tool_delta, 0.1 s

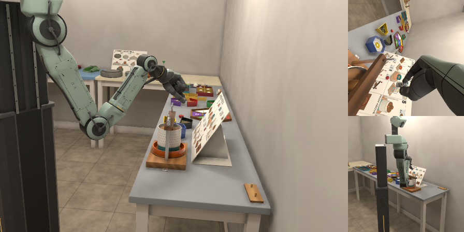R 62 345 1429, 66 74 -9, 24 -9 97, 4, tips 20 38 149, 22 69 151, 8 54 76, -13 52 67. Base. Camera 632, 2 29 96, 100 -5 0

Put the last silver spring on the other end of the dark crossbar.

R521533467497501496496t502511497i502489497m500500500r500500500 B500500500
